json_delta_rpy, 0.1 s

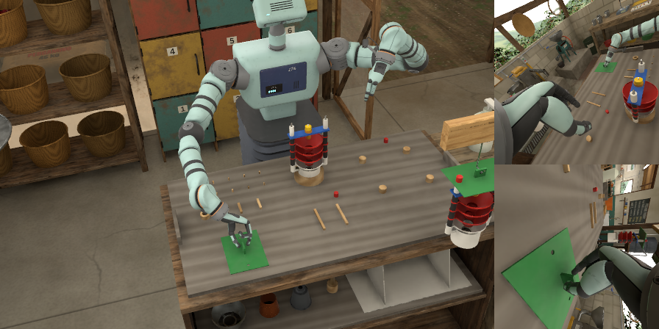R 681 -321 44, 58 -1 -82, 1 100 -1, 9, tips 13 24 104, 13 54 105, 5 37 62. L 455 185 362, -13 -23 -96, -85 52 0, 20, tips 12 -17 104, 13 -62 105, 6 -37 62. Base. Camera 1873 -493 1306, -78 14 -62, 24 97 -8

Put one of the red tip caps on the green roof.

{"right": {"position": {"x": -0.6, "y": 0.2, "z": -0.4}, "grip": 0.09, "thumb": {"thumb_x": -0.2, "thumb_y": 1.6, "thumb_z": -0.7}, "index": {"index_x": 0.0, "index_y": -2.1, "index_z": 0.0}}, "left": {"position": {"x": 1.2, "y": -2.0, "z": -4.2}, "rotation": {"roll": 0.0, "pitch": 0.0, "yaw": -0.5}, "grip": 0.25}}
